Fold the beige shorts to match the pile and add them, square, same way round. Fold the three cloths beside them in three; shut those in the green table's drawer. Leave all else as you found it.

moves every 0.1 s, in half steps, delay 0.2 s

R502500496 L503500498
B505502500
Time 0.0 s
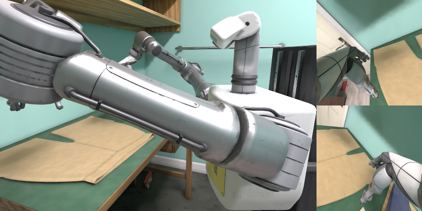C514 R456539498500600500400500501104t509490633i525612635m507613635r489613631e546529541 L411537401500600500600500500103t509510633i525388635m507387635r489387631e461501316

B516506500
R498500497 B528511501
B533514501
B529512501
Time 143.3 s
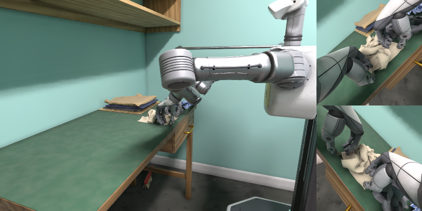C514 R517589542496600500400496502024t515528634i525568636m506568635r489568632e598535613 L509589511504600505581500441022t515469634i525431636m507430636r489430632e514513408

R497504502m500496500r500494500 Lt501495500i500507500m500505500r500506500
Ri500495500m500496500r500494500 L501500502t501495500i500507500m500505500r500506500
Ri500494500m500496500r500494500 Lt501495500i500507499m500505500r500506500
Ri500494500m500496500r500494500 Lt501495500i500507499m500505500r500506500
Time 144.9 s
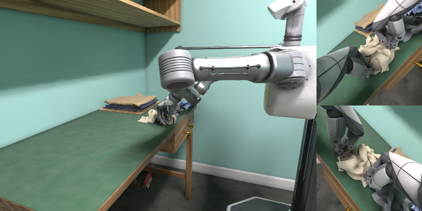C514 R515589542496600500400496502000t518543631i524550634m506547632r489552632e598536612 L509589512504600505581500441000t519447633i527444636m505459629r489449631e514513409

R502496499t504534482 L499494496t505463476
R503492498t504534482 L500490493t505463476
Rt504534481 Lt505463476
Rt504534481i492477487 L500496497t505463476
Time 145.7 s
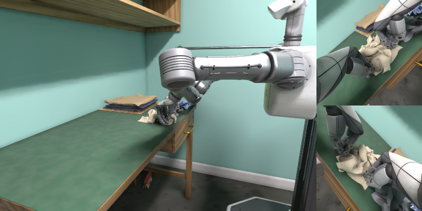C514 R515589542496600500400496502000t518546631i525551635m506546632r489552632e598535612 L508588511504600505581500441000t519447633i527443637m505459629r489449631e514512408

Rt504533481 Li499502500
Rt504533481 Lt501495497i498507497m500496502
Rt504533481 Lt500499499i499505498m500495503
Rt503531483i493478488m499495496r500501500 L502498499t500501500i499502499m500494503r500499500
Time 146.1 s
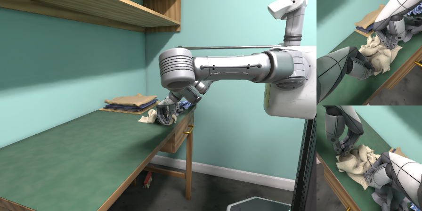C514 R515589542496600500400496502000t518546631i526551635m506545632r489552632e598535612 L509588511504600505581500441000t518451633i526442637m506452632r489445631e514512408

R503494500t500515493i497493496m501508501r500510501 L502494499t498511501i502491501m501484505r500490501
R503488500500502500500t497488502i500515501m501527505r500524501 L500490497t496525501i501477502m501471505r500477501
R502482499t495471503i502531501m501535504r500526500 L499484496t495531500i503473501m500470502r500474500
R502478499500502500500t495470503i501528500m500527503r500523499 L499480496i501477498m500483499r500483499
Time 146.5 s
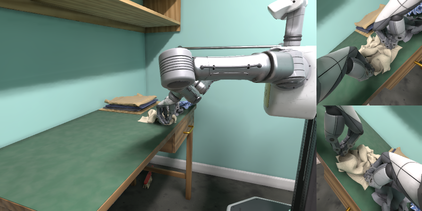C514 R515588542496600500400496502000t518546631i525553635m507547632r489554632e598535612 L509588511504600505581500441000t518455633i526444636m506447634r489443631e514512408

R503478500500502500500t497481501i499519499m499516499 L501480494t498511499i498488498m500489499r500490499
R504478502r500506499 L500480493
R501480502502502499500i499502500 L500480493t500500501
R501478502502504499500 L500480493m500499500
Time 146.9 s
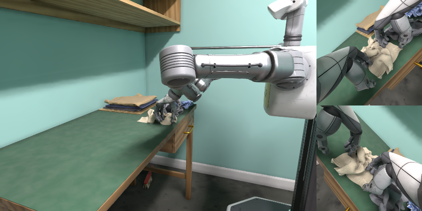C514 R515585542496600500400496504047t513519634i526582635m507581636r489583632e597533613 L508585510504600505581500441051t513484633i527415636m506419635r489417631e514510406

R501478502500504500500 L499480491i500501500
R505480504500504500500 L498480490t500499500i500501499
R506482505500506500500 L498480490t500499500
R505482507 L498482490t500499500
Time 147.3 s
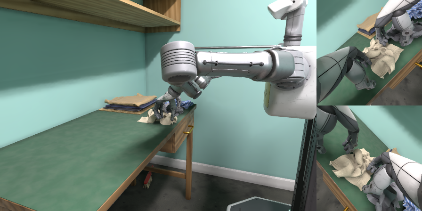C514 R515581542496600500400496506051t513517634i525585635m507585635r489585631e596530613 L508581508504600505581500441053t513484634i525414636m506415636r489415631e515507404

R503484508500504500500 L498486490
R505488507500504500500 L498488490
R505490504 L500490493
R505492504 L499492496
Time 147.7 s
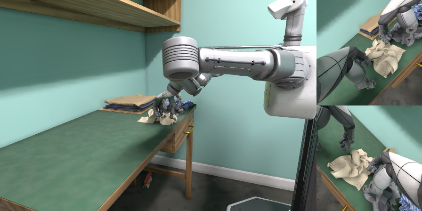C514 R516577543496600500401496509051t513517634i525585635m506585635r489585631e597529613 L507578506504600506581500441052t513483634i525415635m506415636r489415631e516505402

hold
hold
hold
R502498503500502500500t500503500i500497500m500498500r500498500 L502500506
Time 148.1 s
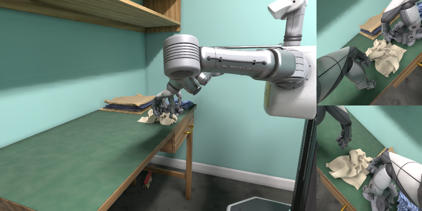C514 R516576544496600500401496511051t513517634i525585635m506585635r489585631e597528614 L506576505504600505581500441052t513483634i525415635m506415636r489415631e516504400

R503494508t500504500i500498500m500499500r500497500 L502502516500498503500
R503492515500504500500t501513498i499494499m500497499 L500504524498494504500e489504537
R505492518500506500500t500501500i500499500m500498500 L500508532498492504500e487506544
R507492520500506500500t500505499i500496499m500498500 L500512532498492504500e487510548
